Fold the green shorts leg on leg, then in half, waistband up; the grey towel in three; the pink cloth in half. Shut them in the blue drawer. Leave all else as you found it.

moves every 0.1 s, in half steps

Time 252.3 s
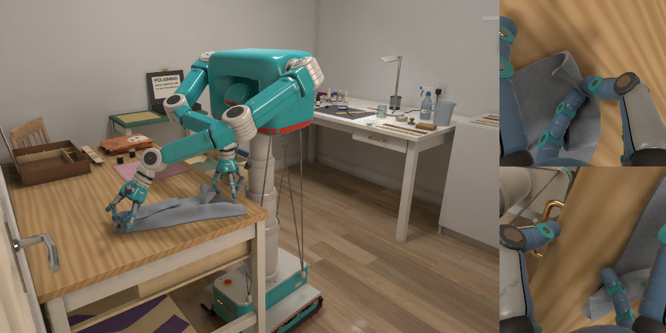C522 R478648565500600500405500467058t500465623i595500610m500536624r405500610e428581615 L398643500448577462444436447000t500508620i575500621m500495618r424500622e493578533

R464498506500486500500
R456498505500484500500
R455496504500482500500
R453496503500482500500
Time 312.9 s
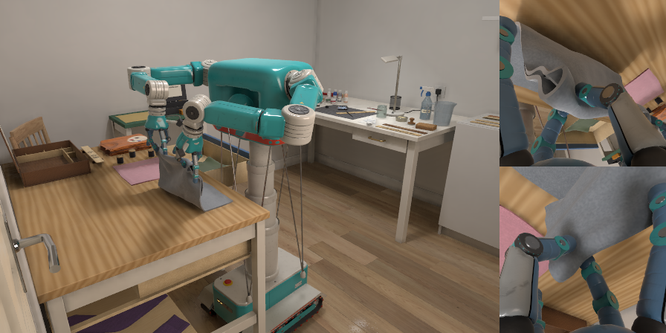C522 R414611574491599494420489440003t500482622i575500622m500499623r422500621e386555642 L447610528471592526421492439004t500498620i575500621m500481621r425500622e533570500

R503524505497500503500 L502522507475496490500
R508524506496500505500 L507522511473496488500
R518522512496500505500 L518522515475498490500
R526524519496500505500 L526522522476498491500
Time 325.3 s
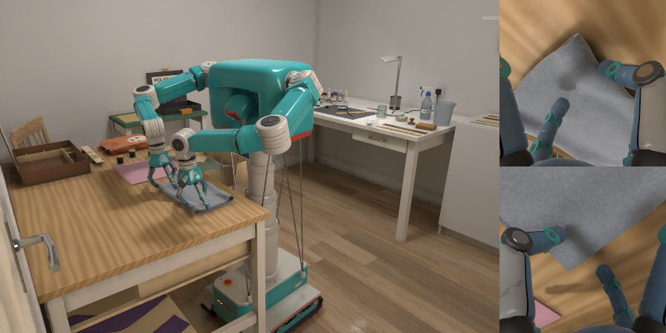C522 R418644572507600506423509437045t500471623i595500610m500529623r404500609e392575637 L452642529507600506423509437044t500529623i593500611m500471623r407500611e518580508

R503514500 L494510495i502500498
R502516501500502500500 L498514499499502502500r498500498
R502516501500502500500 L500516500499504502500i502500498
R502514501499502502500 L502516501i502500498
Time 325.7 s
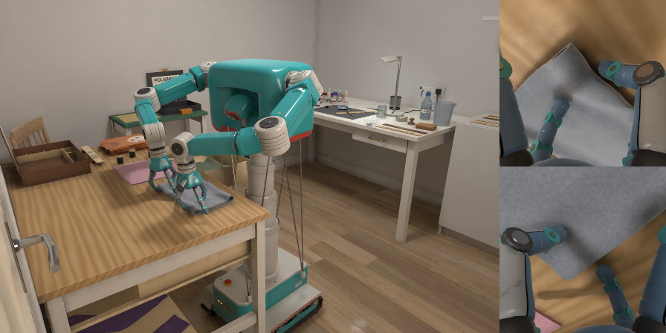C522 R418647572507600506422509438045t500471623i595500610m500529623r404500609e393577636 L451645528507600505421509439044t500529623i592500612m500471623r407500612e517581508

R502512501 L502516501r498500498
R502508501500502500500 L502512501i505500496
Rt500501500
Lr498500498
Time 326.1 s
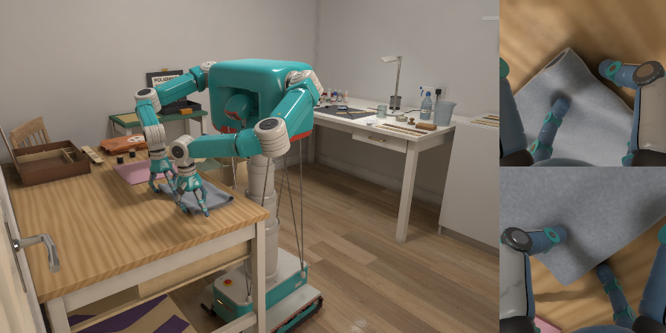C522 R419649572506600505421508439045t500471623i595500610m500529623r404500609e393578636 L451647528507600505421509439043t500529623i594500611m500472623r408500612e517582509

hold
Lr498500498
Rt500505500m500496500 Lt500495500i501500499m500504501r495500495
hold
Rt500505500m500496500
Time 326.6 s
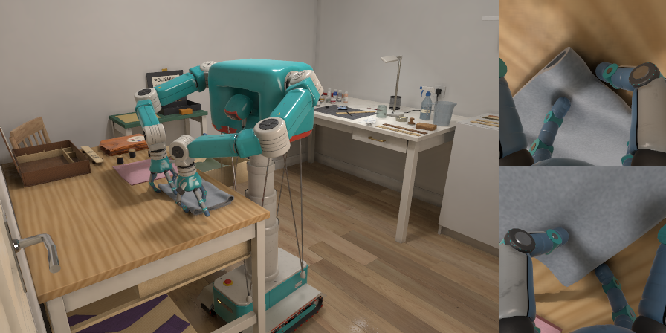C522 R419649572507600506421509439039t500474623i595500610m500526623r404500609e393578636 L451647529507600506421509439038t500525623i595500610m500473623r408500612e517582509

Rt500505500m500496500 Lt500495500m500499500
Rt500505500m500496500 Lt500495500m500499500
Rt500501500m500496500
Rm500496500 Lt500495500
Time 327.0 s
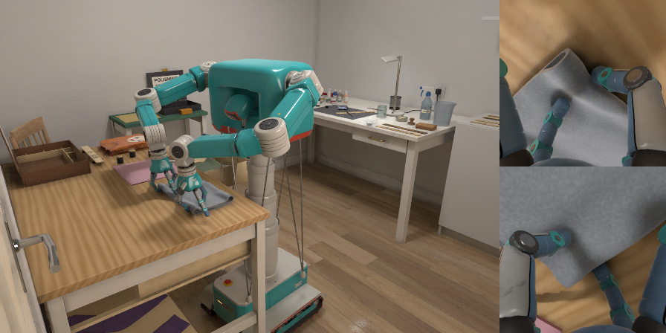C522 R419649572507600506421509439033t500476624i595500610m500523623r404500609e393578636 L451647529507600506421509439034t500520623i595500610m500472623r408500612e517582509

Rm500496500 Lt500495500
Rm500496500 Lm500499500
Rm500495500 Lt500495500
Rm500495500 Lt500495500m500499501
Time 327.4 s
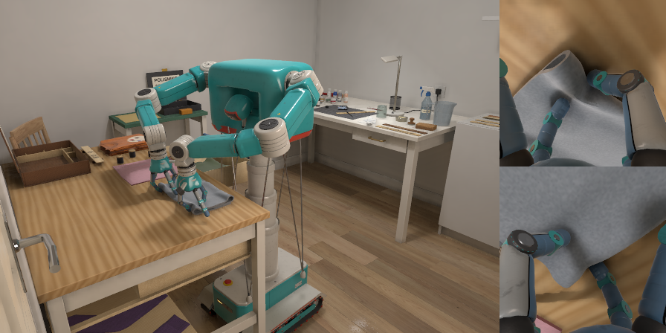C522 R419649572507600506421509439029t500475623i595500610m500518623r404500609e393578636 L451647528507600506421509439029t500514623i595500610m500472622r408500612e517582509

Rm500495500 Lt500495500m500498501
Rm500495500 Lt500495500
Rm500495500 Lt500495500
Rm500495500 Lt500495500
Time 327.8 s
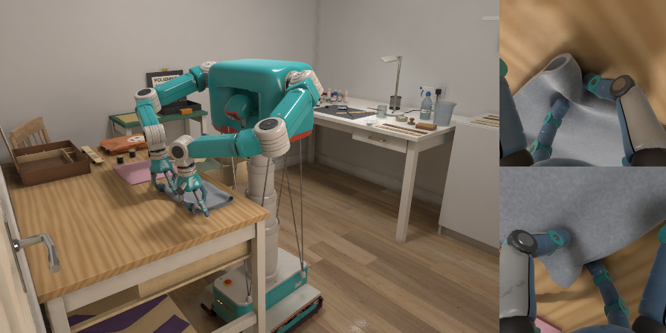C522 R419649572507600506421509439024t500475623i595500610m500512623r404500609e393578636 L451647528507600506421509439024t500508623i595500610m500471622r408500612e517582509

Rm500495500 Lt500495500
Rm500494500 Lt500495500
Rm500494500 Lt500494500
Rm500494500 Lt500494500
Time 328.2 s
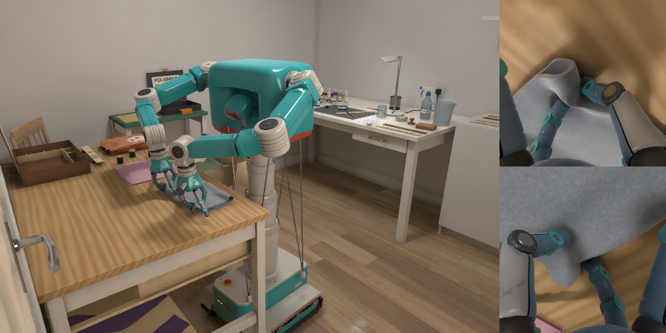C522 R419649572507600506421509439018t500475623i595500610m500507624r404500609e393578636 L451647528507600506421509439018t500503624i595500610m500471622r408500612e517582509

Rm500493502 Lt500497498m500503500
Rm500493501 Lt500494496i499500500m500509498r498500498
Rt500503499i501500499m500493498 Lt500492494i496500503m500514496r501500501
Rt500507498i499500500m500491493r501500501 Li494500505r504500503
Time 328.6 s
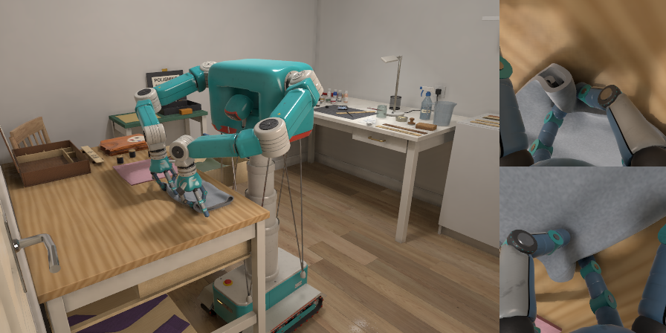C522 R419649572507600505421509439011t500475623i595500610m500499625r404500609e393578636 L451647529507600506421509439008t500497621i591500613m500475621r409500613e517582509

Rt500511496i497500503m500488490r504500504 Lt500495497i495500504m500511497r504500503
Ri495500504m500490492r506500505 Li497500502r504500503
Ri495500504r506500505 Li497500502r505500503
Ri495500504r505500504
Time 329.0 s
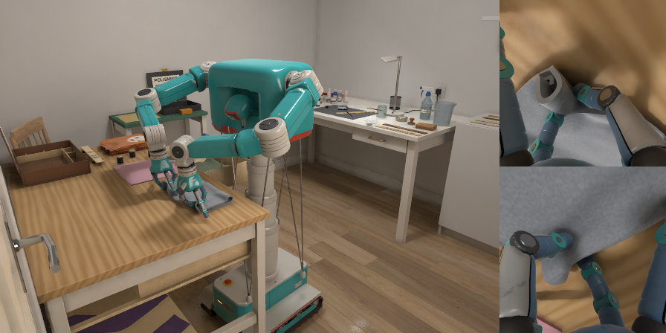C522 R419649572507600506421509439006t500479622i589500614m500498622r409500613e393578636 L451647529507600506421509439008t500497620i586500617m500475621r414500617e517582509

Ri495500504r505500504 Li497500502
Rr505500504 Li497500502r504500502
Lr505500503
Lr505500503
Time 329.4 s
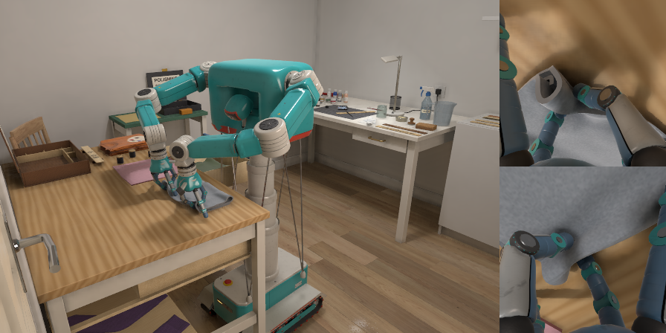C522 R419649572507600505421509439006t500479622i586500617m500498622r414500617e393578636 L451647529507600506421509439008t500497620i583500619m500475621r419500619e517582509

Lr505500502
Lr503500501
R502498504497500503500t500511495m500484488 L504498501499500502500t500492494m500516494
R506494508495500506500t500514494m500481486 L509496505496500505500t500490492m500519492r502500501
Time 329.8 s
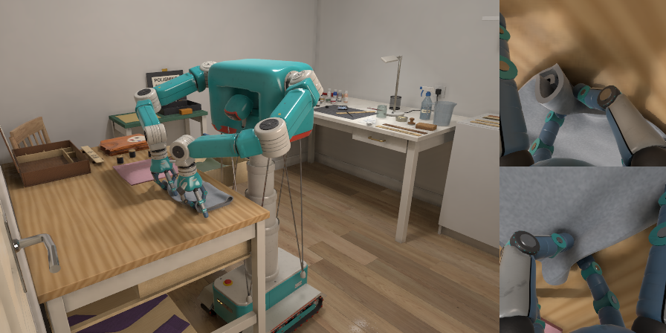C522 R419649573506600504421507439005t500480622i586500617m500498622r415500617e393578637 L452647529507600505421508439006t500496620i583500619m500477621r422500620e517582509

R508492506m500481485 L511494506495500506500m500519492
R505494504 Lt500489492r503500501
Rm500480486
L502498501
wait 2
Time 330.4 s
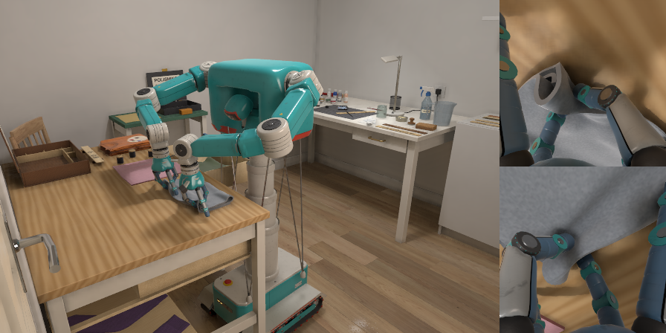C522 R420649573504600503421505439004t500480622i585500617m500497622r415500617e392577637 L452647529504600503421506439005t500496620i583500619m500478621r424500621e519582508

Rm500480485
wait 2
R502484501501500498500
R502474501504500495500
R500478500
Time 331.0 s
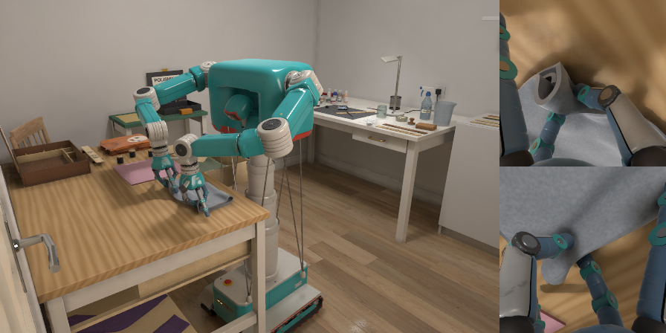C522 R420647573505600504421507439004t500480622i585500617m500497622r415500617e392576637 L452647529504600503421506439005t500496620i583500619m500478621r424500621e519582508

hold
hold
hold
R505496504501500498500t500510495i501500500m500486490
R506492505t500496500i505500496m500509501r495500496
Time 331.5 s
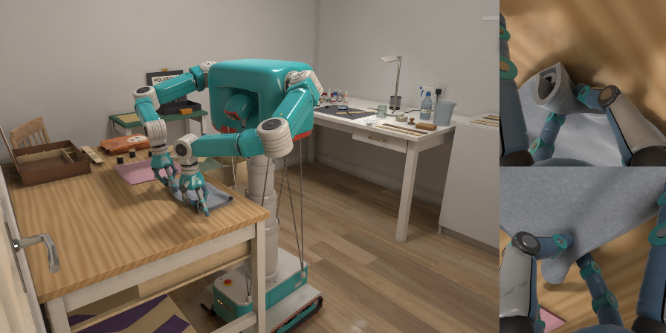C522 R420645573507600505421509439004t500480622i585500617m500497622r415500617e392576637 L452647529504600503421506439005t500496620i583500619m500478621r424500621e519582508

R508490506503500497500t500479501m500537503
R508488506t500474501i510500492m500545501r490500492
R508490506501500498500t500477500i510500492m500541499
R506492505501500498500t500489500m500526498r494500495
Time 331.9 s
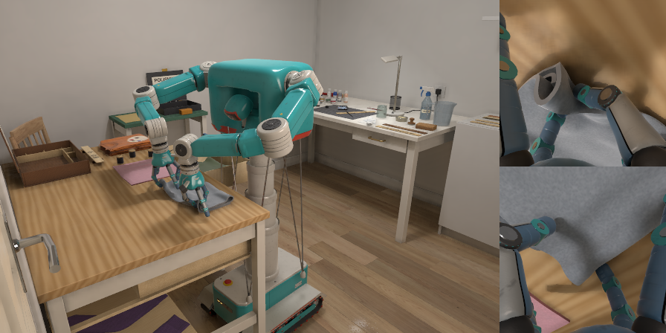C522 R421643574508599507421511439065t500456623i592500613m500534625r407500611e392575638 L452647529504600503421506439005t500496620i583500619m500478621r425500621e519582508

R505494504t500497500i503500497
Ri502500498
Rm500502500
hold
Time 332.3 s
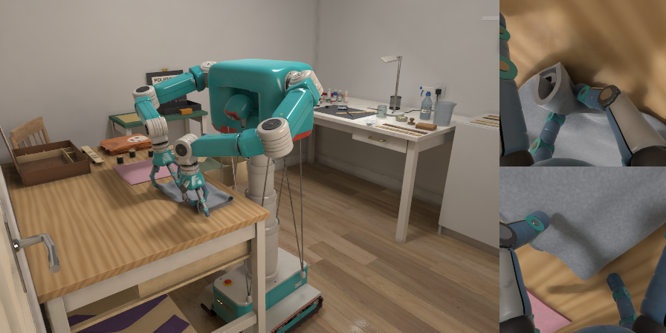C522 R422643575509599507421511439080t500453623i596500609m500547623r404500609e391575638 L452647529504600503421506439005t500496620i583500619m500478621r425500621e519582508

R500500500
R500508500
R502520501
R504524501499500502500e504508498
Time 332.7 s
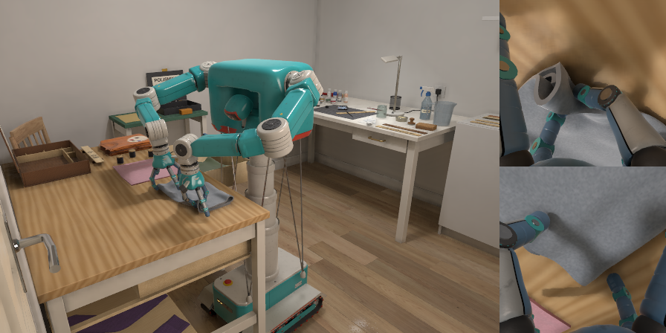C522 R422646575509599507421511439080t500453623i596500609m500547623r404500609e392577638 L452647529504600503421506439005t500496620i583500619m500478621r425500621e519582508

R504522501
R502512501499500502500
R502504501
hold
hold
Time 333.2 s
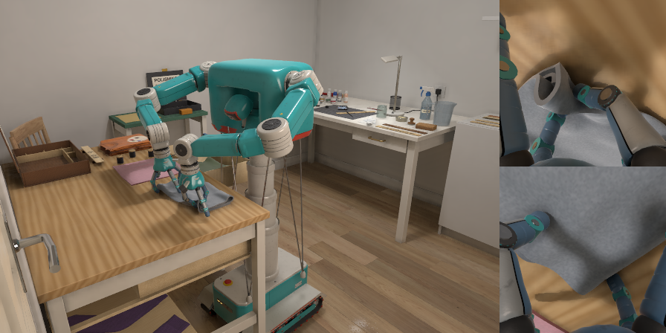C522 R422649575508599506421510439080t500453623i596500609m500546623r404500609e392578637 L452647529504600503421505439005t500496620i583500619m500478621r425500621e519582508

R505500504t500504500m500496500
R508500506t500505500m500495500
R509500508t500505500
R511498509t500505500m500495500
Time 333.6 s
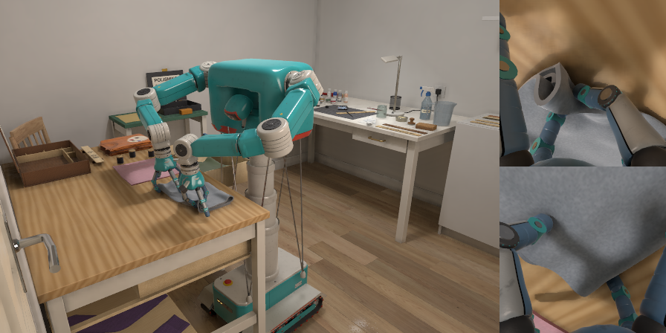C522 R423649575508599506421510439073t500457623i596500609m500544623r404500609e392578638 L452647529504600503421506439005t500496620i583500619m500478621r425500621e519582508

R511498509500500500500t500505500m500495500
R509498508t500505500m500495500
R509498508t500505500m500495500
R509496508t500504500m500495500
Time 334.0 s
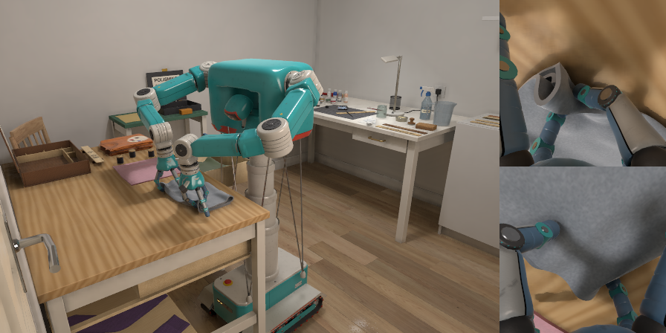C522 R425649577508599506421510439061t500465623i596500609m500538623r404500609e392578638 L452647529504600503421506439005t500496620i583500619m500478621r425500621e519582508

R509496508t500504501m500495500
R509496508t500504501m500495500
R509496508t500504501m500495500
R508498506t500505500m500495500
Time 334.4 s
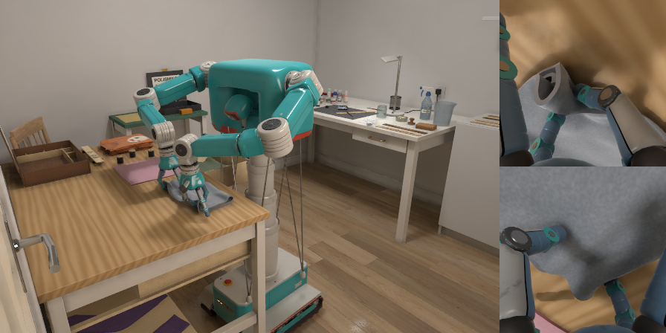C522 R426648578508599506421510439049t500471623i596500609m500533623r404500609e392578639 L452647529504600503421506439005t500496620i583500619m500478621r425500621e519582508

R508498506t500505500m500495500
R509498508t500505500m500495500
R509496508t500504501m500494500
R509496508t500504501m500494500
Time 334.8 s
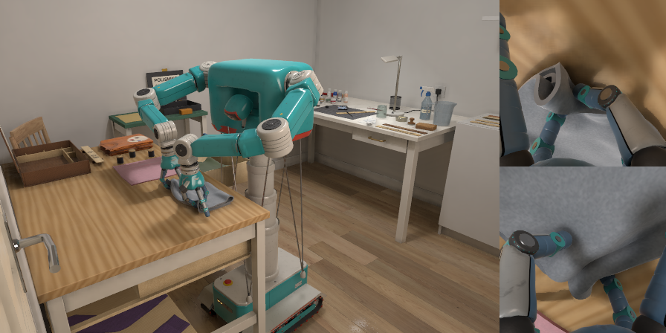C522 R428648579508599506421510439039t500477623i596500609m500529624r404500609e391578639 L452647529504600503421506439005t500496620i583500619m500478621r425500621e519582508

R509496508t500504501m500494500
R509498508t500505500m500494499
Rt500505500m500494499
Rt500504500m500494499
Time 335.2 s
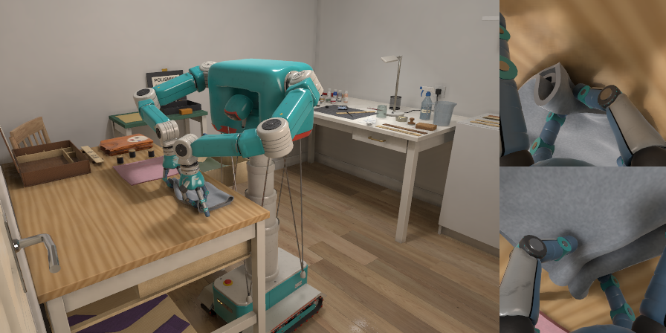C522 R429648580508599506421510439026t500484623i596500609m500524623r404500609e391578639 L452647529504600503421506439005t500496620i583500619m500478621r425500621e519582508

Rt500504500
Rt500505500m500494500
Rt500505500
Rt500501499m500493499
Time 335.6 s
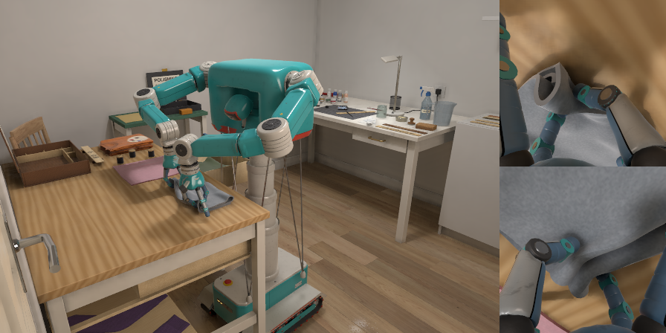C522 R429648580508599506421510439022t500487624i596500609m500522625r404500609e391578639 L452647529504600503421506439005t500496620i583500619m500478621r425500621e519582508

Rt500500499m500492499
Rt500504498m500494498
Rt500509497i498500501m500489495r502500501
R503498503497500503500t500514494i495500504m500482491r505500504
R505496504495500506500t500518490i495500504m500475486r505500504
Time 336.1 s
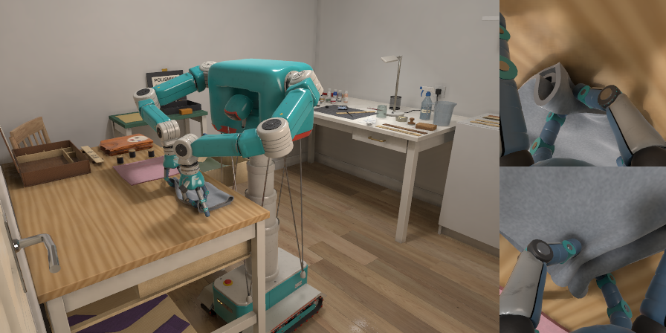C522 R430648580507600506421509439016t500489623i594500610m500518623r406500610e391578640 L452647529504600503421506439005t500496620i583500619m500478621r424500621e519582508

Rt500517490i495500504m500477487r505500504
Ri495500504r505500504
Ri495500504r505500504
Ri494500504r506500504
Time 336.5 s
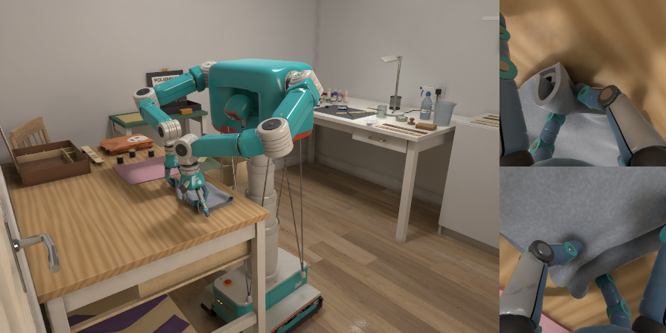C522 R430648581505600504421507439012t500491622i588500615m500516622r412500615e391578640 L452647529504600503421506439005t500496620i583500619m500478621r424500621e519582508

Ri494500504r506500504
Ri494500504r506500503
Ri494500503r506500503
Ri494500503r506500503
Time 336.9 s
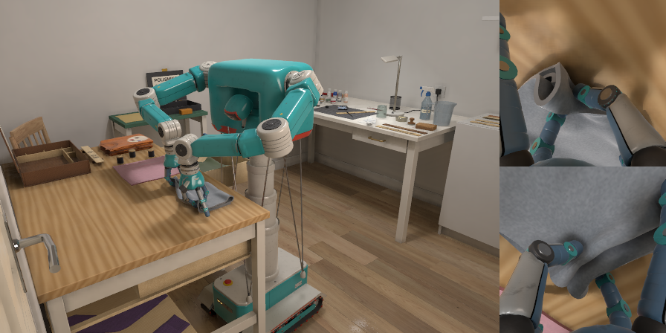C522 R430648581505600504421507439012t500491622i582500619m500516622r420500619e391578640 L452647529504600503421506439005t500496620i583500619m500478621r424500621e519582508

Ri495500503r506500503
Ri494500503
R502496501499500502500 L502496501
R502486501496502505500i496500502 L506482505497502503500
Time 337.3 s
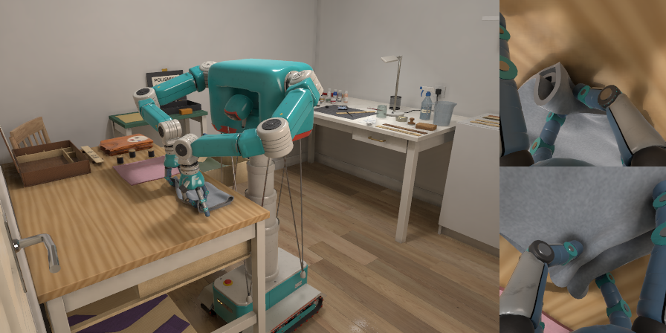C522 R430647581505600503421506439012t500491622i578500621m500516622r424500622e391578640 L453647530504600503421505439005t500496620i583500619m500478621r424500621e519582508

R500474503494502508500i497500501 L511464509496502505500
R502462501494502508500 L515450513495502506500
R503456503496502507500 L518442512496504505500
R503454503499502504500 L520440514
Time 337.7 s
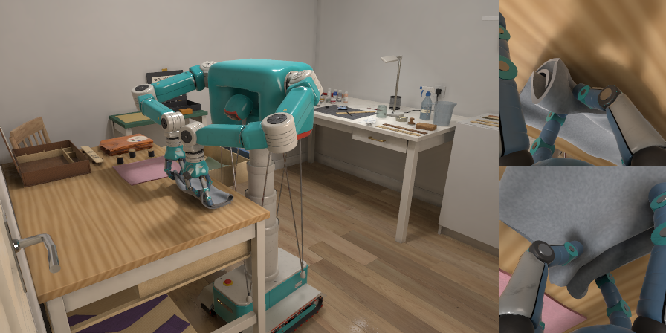C522 R430640581499600500420500440011t500491622i576500622m500516622r425500622e390574640 L456636532501600500419501441005t500496620i583500619m500478621r425500621e522578505

R504456501500502500500e495470496 L520440514500502500500
R506460502500502500500e494476501 L518446512
R505468504e496484502 L515456510500502500500
R505480504500502500500e497490500 L509474508
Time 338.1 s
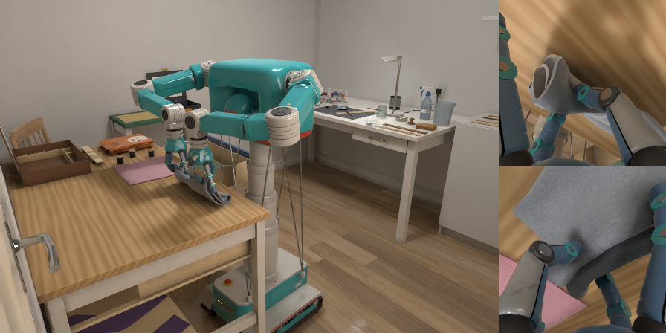C522 R431633581500600500419500441011t500491622i576500621m500516622r425500622e389569640 L459627534500600500418500442005t500496620i583500619m500478621r425500621e524572503

L503488503
hold
hold
hold
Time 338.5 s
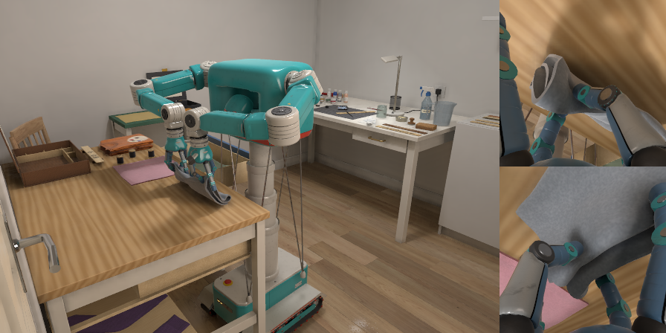C522 R431633581500600500419500442011t500491622i576500621m500516622r425500622e389569639 L459626534500600500418500442005t500496620i583500619m500478621r425500621e524572503

R502472504 L509472508
R502446507 L514448514
R504426511 L516428518
R503420513 L515420520
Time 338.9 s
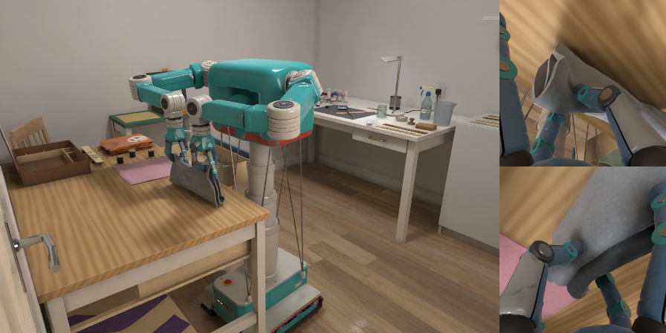C522 R431621582500600500419500442011t500491622i576500621m500516622r425500622e388564640 L461615537500600500418500442005t500496620i583500619m500478621r425500621e525567502

R497416516 L509416520
R495418519 L502416520
R492426519 L497424519m500517492
R492440516 L496438517
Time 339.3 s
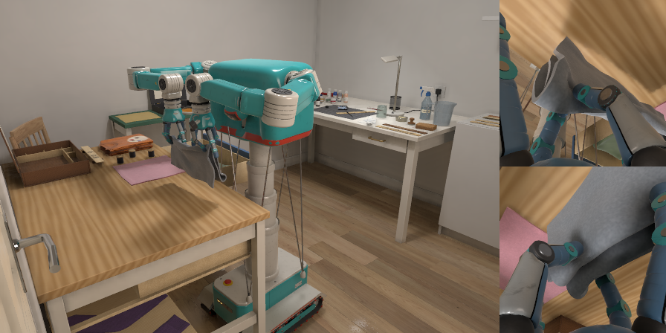C522 R430605586500600500419500441011t500491622i576500621m500516622r425500622e386554643 L461599541500600500418500442005t500496620i583500619m500478621r425500621e522559502

R494464511 L497464510
L499486504
hold
R502498501
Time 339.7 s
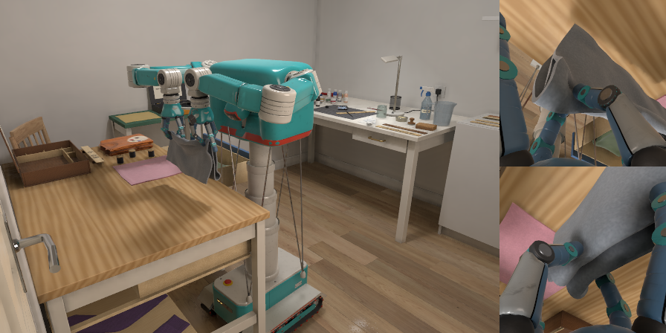C522 R429602586500600500419500441011t500491622i576500621m500516622r425500622e385552644 L461596542500600500418500442005t500496620i583500619m500478621r425500621e520556503

hold
hold
hold
hold
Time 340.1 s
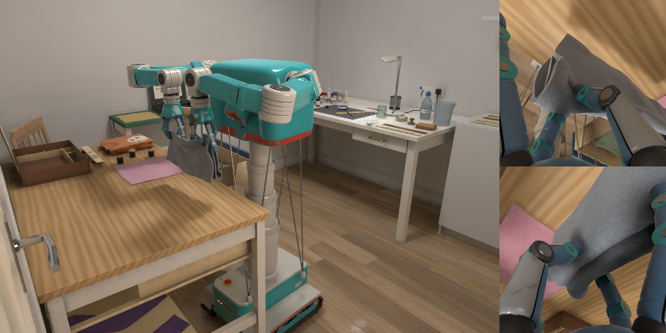C522 R429602586500600500419500441011t500491622i576500621m500516622r425500622e385552644 L461596542500600500418500442005t500496620i583500619m500478621r425500621e520556503

hold
hold
hold
B500500495
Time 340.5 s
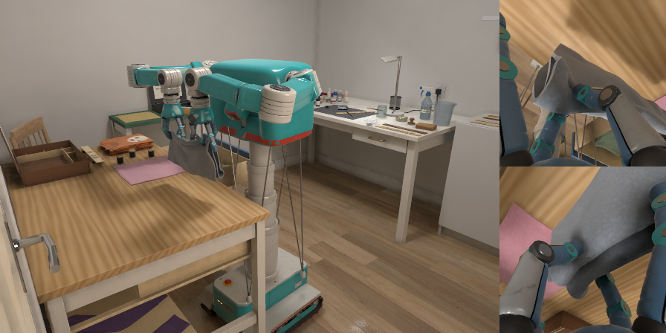C522 R429602586500600500419500442011t500491622i576500621m500516622r425500622e385552644 L461596542500600500418500442005t500496620i583500619m500478621r425500621e520556503

B500500488
B500500478
B500499469
B500498462
